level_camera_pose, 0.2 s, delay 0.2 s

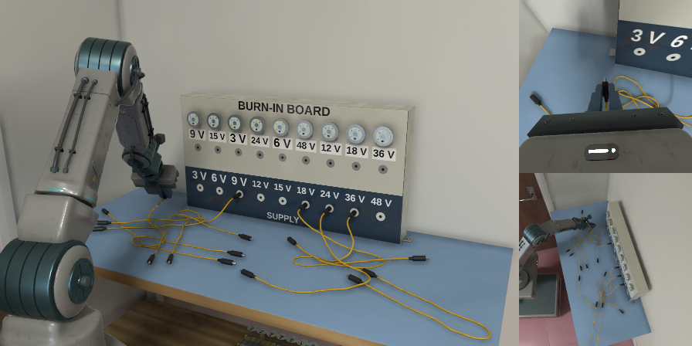R -269 472 1376, 12 73 68, 99 0 -17, 11. Base. Camera 545, -1 29 96, 100 2 0
R433618594512573568599500483011 B500500500

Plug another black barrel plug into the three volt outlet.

R446617595528577558590501456000
